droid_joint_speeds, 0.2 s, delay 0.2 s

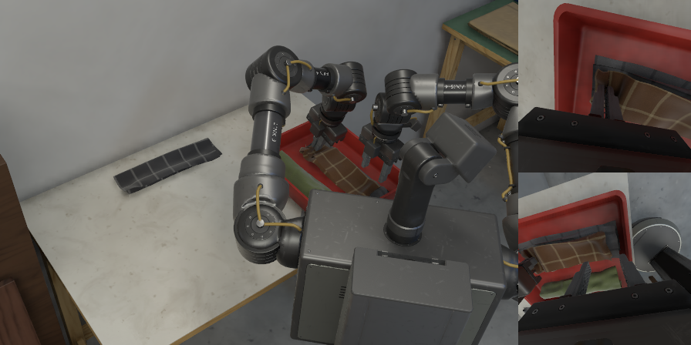R joints 119 -2 -103 98 -69 23 55, 467 28 107, 5 5 -100, -69 -72 -7, 52. L joints 113 9 -126 84 -69 12 -61, 622 183 32, 18 20 -96, -66 -70 -27, 4. Torso joints 574. Base. Camera -748 160 1212, 72 10 -69, 16 -99 3

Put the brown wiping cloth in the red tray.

[0.00, 0.00, 0.00, 0.00, 0.00, 0.00, 0.00, 0.52, 0.00, 0.03, 0.01, 0.03, 0.02, -0.02, 0.01, 0.96, 0.000, 0.000, 0.000, 0.00]
